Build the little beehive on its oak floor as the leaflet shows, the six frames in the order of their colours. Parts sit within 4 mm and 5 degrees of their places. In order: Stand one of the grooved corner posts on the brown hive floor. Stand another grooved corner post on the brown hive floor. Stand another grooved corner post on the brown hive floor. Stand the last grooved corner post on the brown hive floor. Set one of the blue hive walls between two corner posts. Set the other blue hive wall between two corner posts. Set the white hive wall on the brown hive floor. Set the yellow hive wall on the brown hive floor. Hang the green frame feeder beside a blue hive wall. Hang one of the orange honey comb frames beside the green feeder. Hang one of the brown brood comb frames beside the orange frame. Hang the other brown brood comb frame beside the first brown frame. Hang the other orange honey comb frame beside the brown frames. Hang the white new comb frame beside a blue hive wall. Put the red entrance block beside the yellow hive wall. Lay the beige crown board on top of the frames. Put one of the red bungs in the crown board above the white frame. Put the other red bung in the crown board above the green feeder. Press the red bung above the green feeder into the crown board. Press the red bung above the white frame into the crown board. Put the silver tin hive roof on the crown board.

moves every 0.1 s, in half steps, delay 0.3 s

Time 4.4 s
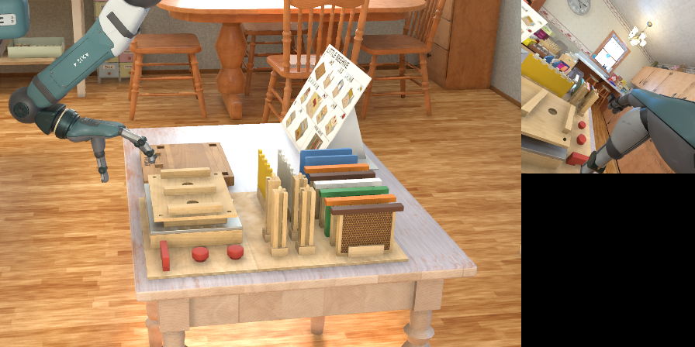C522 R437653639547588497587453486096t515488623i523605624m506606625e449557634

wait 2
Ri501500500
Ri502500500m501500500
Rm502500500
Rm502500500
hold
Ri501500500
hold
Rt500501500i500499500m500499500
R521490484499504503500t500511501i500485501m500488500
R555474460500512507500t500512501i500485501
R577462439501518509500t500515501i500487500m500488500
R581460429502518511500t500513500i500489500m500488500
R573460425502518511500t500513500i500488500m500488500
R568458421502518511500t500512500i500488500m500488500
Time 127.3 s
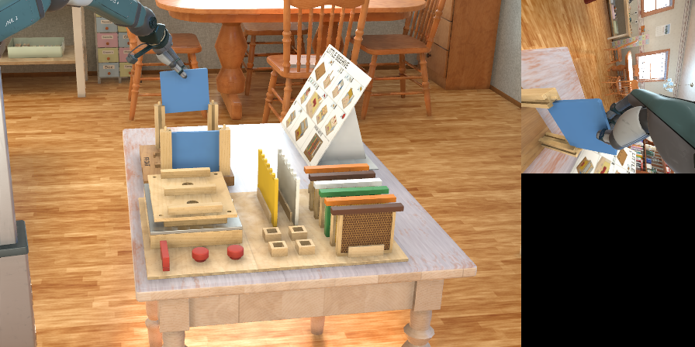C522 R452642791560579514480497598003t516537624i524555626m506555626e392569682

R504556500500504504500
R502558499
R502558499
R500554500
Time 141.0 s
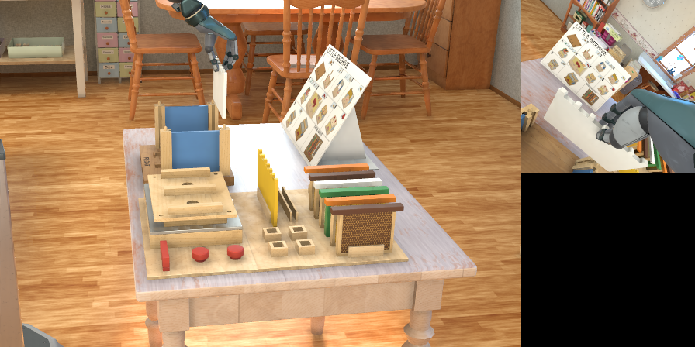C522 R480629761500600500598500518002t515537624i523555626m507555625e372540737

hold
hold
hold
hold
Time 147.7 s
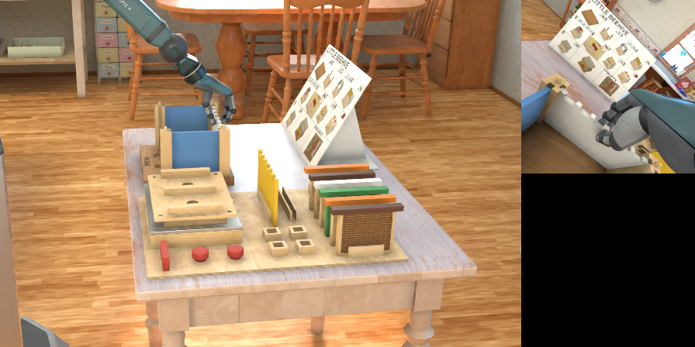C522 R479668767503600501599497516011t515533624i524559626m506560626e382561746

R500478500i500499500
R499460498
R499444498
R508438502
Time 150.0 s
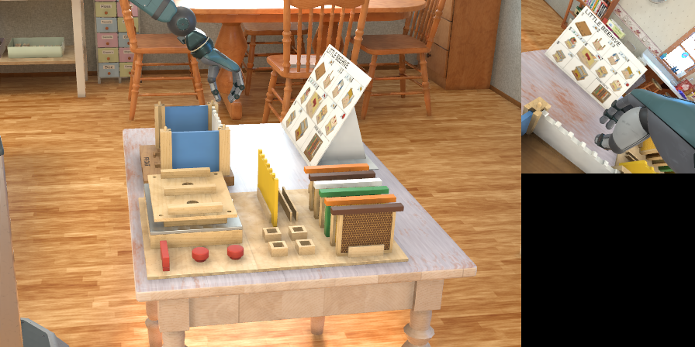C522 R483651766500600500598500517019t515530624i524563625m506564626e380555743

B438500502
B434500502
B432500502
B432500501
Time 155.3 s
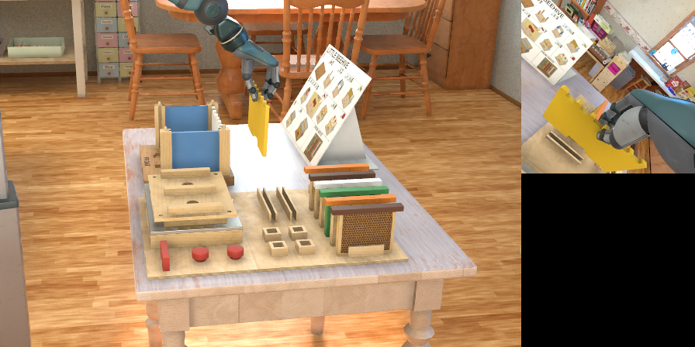C522 R504628696501600500598499520002t515537624i524555625m506555626e399540670

R390504514500492500500
R392504512498492501500
R392506510499492503500
R397504506499494503500
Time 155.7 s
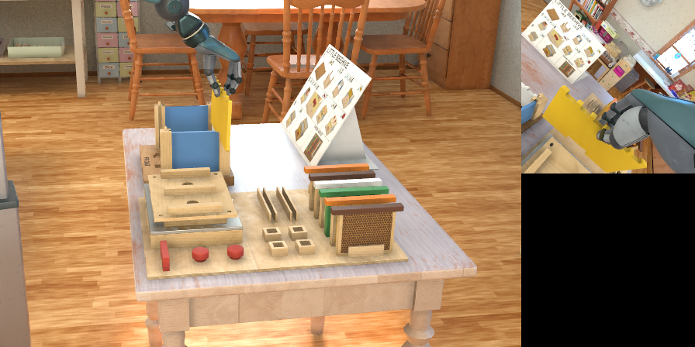C522 R481628699501600500597499525002t515537624i524555625m506555626e385526669

R434502504
hold
hold
hold
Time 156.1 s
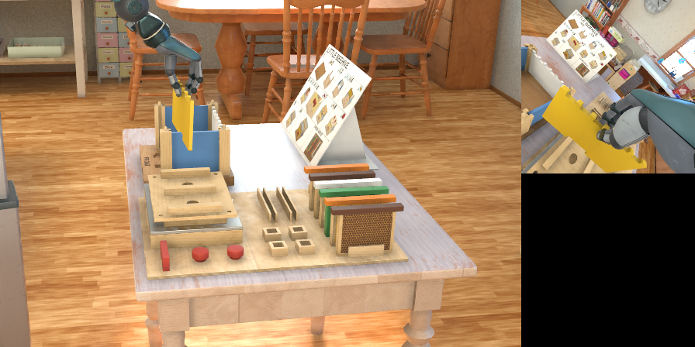C522 R459629700501600500595499530002t515537624i524555625m506554626e372518668

R498500501500500500500
hold
B503500500
B510500498
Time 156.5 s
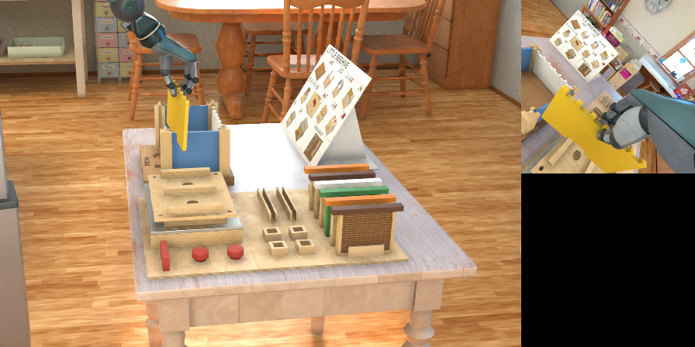C522 R458629700500600500595500530002t515537624i524555625m506555626e370517668

B520500494
R499498503 B532500489
B542499486
B551499483
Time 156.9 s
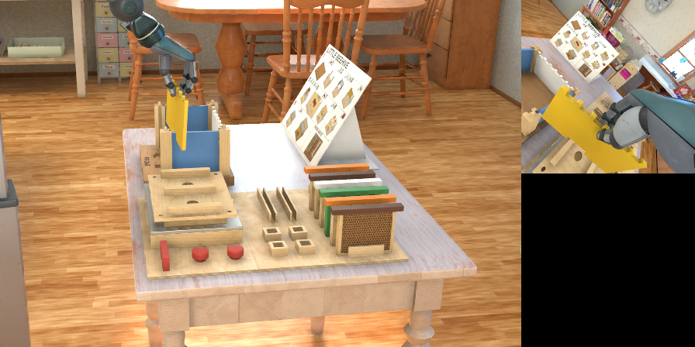C522 R458629702500600501595500530002t515537624i524555625m506555626e370517669

B557499483
B563499482
B566499480
B569499479
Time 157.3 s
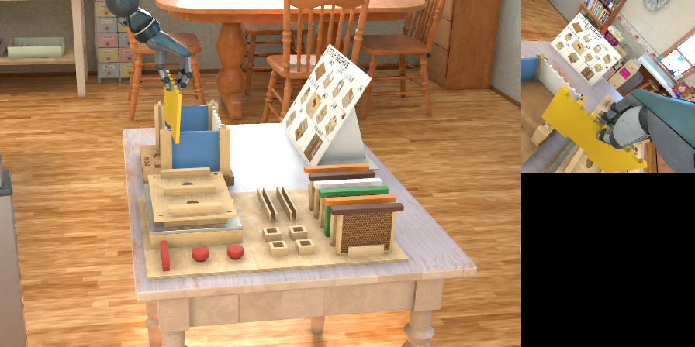C522 R453629715500600500597500526002t515537624i524555625m506555626e365517684

B568499478
B566498479
B562499480
B557499484
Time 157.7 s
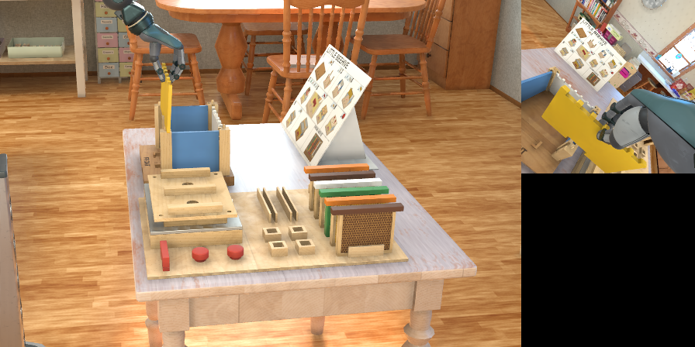C522 R448629735500600500598500520002t515537624i524555625m506555626e357517708

B550499485
B541499487
B531499491
B521500495
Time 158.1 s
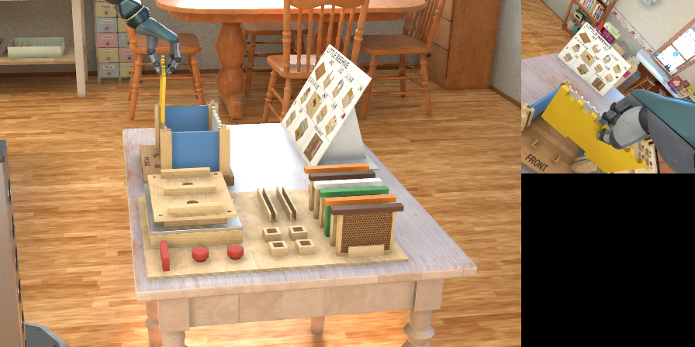C522 R444629753500600500599500515002t515537624i524555625m506555626e352517732

B510500498
hold
hold
hold
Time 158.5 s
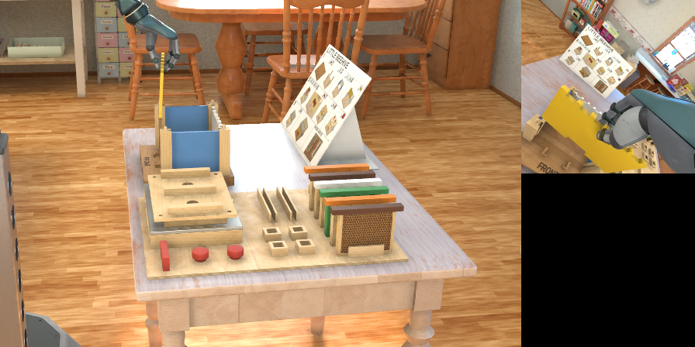C522 R442629761500600500599500512002t515537624i524555625m506555626e350517745

hold
hold
hold
hold
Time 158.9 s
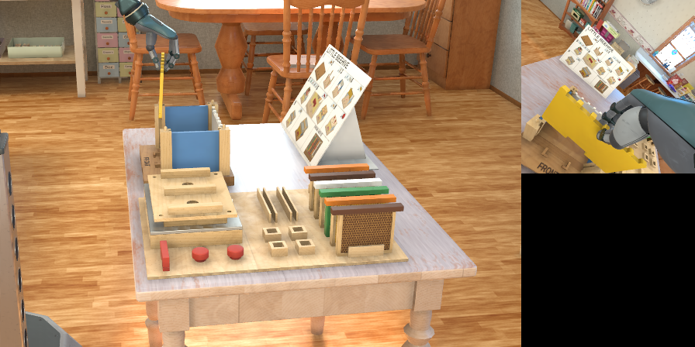C522 R442629761500600500599500512002t515537624i524555625m506555626e349517745

hold
R491504494494494494500
R484512486490488488500t501519493m499489494
R488522489492490491500
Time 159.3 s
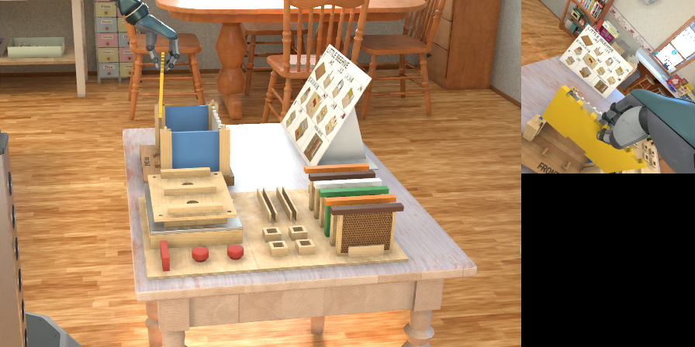C522 R442629761500600500599500512002t515537624i524555625m506555626e350517745

R495528496
R500522500
hold
hold
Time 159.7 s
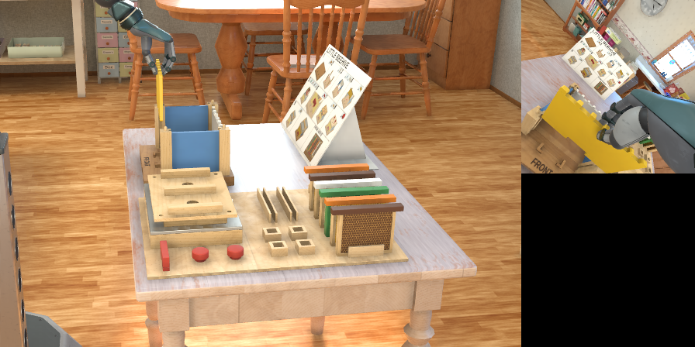C522 R440632759506600496598495518002t515537624i524555625m506554626e349517745

hold
R500504500
R499508498
R499508498
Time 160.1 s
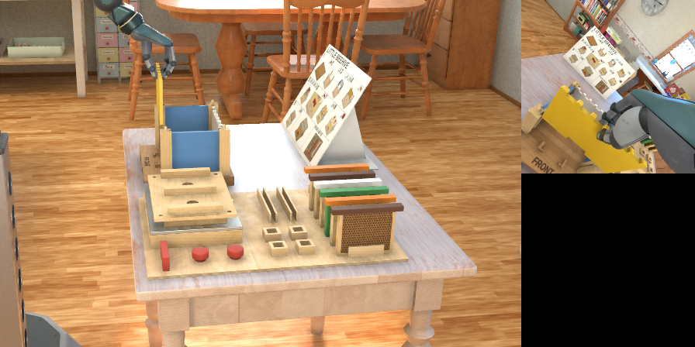C522 R440634759506600496598495518002t515537624i524555625m506554626e351518745

R500508500
R502504506499498498500
R502502511
R506500510500498500500
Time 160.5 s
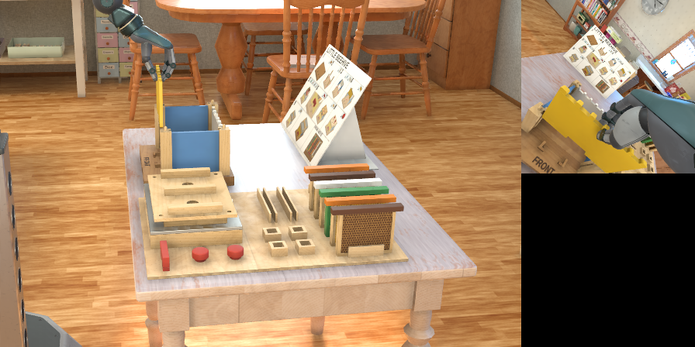C522 R440636759506600496598495518002t515537624i524555625m506554626e352518745

R512500507
R509498506500498500500
R502498511
R496498512500498500500
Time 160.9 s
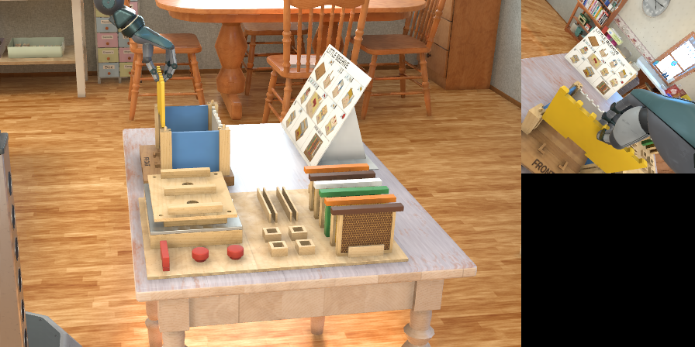C522 R441636760506600495598495520002t515537624i524555625m506554626e353519746

R495500510500498500500
R497504507
R499508503
R501510502
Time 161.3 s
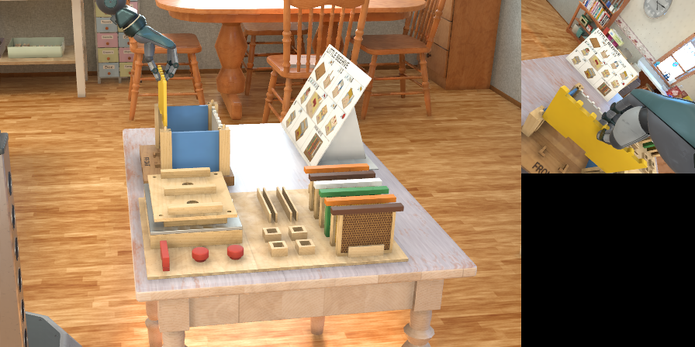C522 R442636762506600495598495521002t515537624i524555625m506554626e353519747

R500508500
R497506495
R495506489500502500500
R499504491
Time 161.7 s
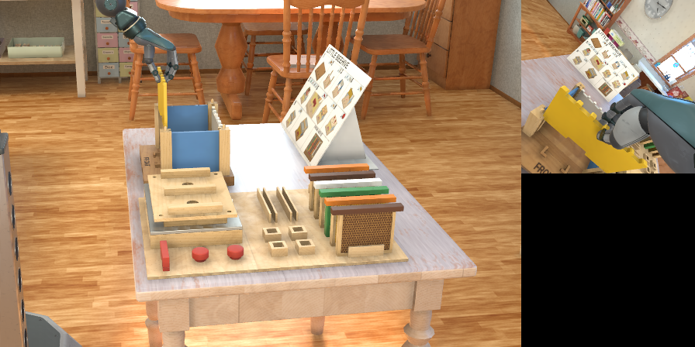C522 R442638763506600496598495521002t515537624i524555625m506554626e354519747

R503504498
R507504500
R506504501
R503506501
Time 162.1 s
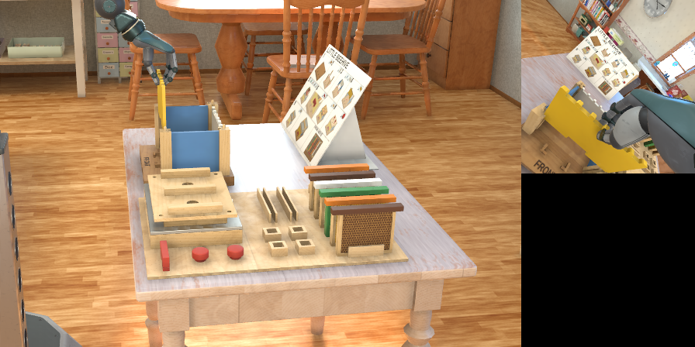C522 R441639761506600496598495520002t515537624i524555625m506554626e355520747

R499506498
R498508497
R496508498
hold
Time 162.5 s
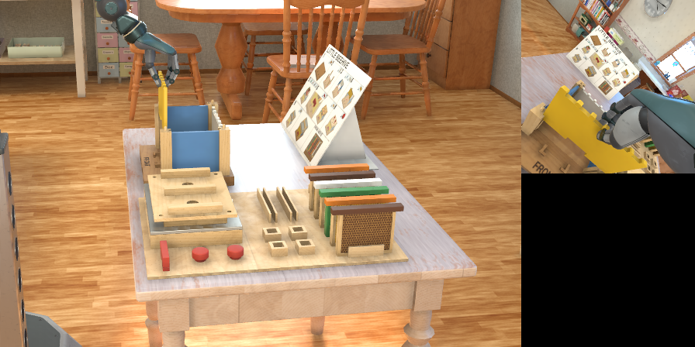C522 R442640762506600495598495520002t515537624i524555625m506554626e356521747

R499500498
hold
hold
R499518498502502499500
R501536497503504501500
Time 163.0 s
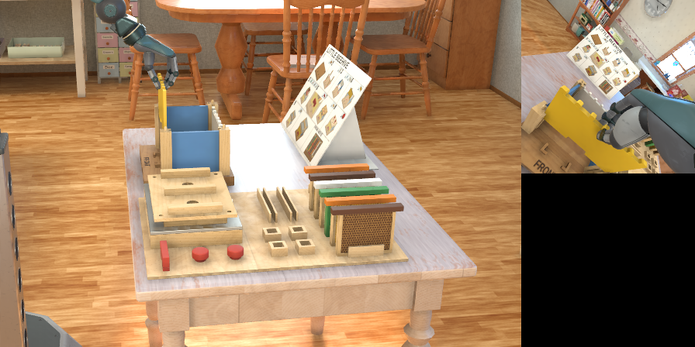C522 R442642761506600495598495520002t515537624i524555625m506554626e357521747

R501550497503506501500
R501554497504506500500
R500556496
R501556497
